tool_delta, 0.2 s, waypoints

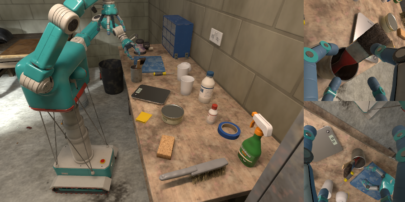R -219 263 1052, 0 100 0, 2 0 100, 126, tips 0 -73 123, 72 0 123, 0 72 123, -72 0 123. L -113 479 1231, 56 59 -58, 48 -80 -35, 64, tips 0 39 123, 38 0 123, 0 -39 123, -39 0 123. Camera 1559, 1 58 82, 100 -1 0

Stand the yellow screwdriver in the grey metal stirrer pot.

R500500500 L515502501515505450501t500501500i501500500m500499500r499500500
